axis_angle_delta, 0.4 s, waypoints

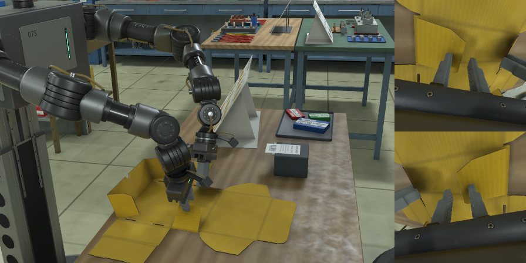R 632 -66 52, -5 42 -91, 12 -90 -42, 28. L 617 54 52, 6 -42 -91, 11 -90 42, 28. Base. Camera 1185 -1060 726, -43 82 -37, 89 45 -3

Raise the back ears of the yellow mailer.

right position: -0.1 0.9 -1.9; rotation: -0.29 -0.78 -0.56 0.1
left position: 0.1 -0.9 -1.9; rotation: -0.17 -0.95 0.25 0.1; gripper: 2.8
